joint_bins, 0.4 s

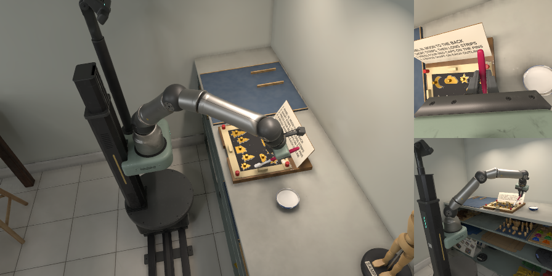R joints 52 40 15 57 19 75 -42, 582 -392 125, 41 25 -88, 1 -96 -27, 13. Torso joints 279. Base. Camera 232 -1123 1010, 6 70 -71, 98 -16 -8

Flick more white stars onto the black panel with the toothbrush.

108 135 118 115 90 148 110 0 128 128 128 128
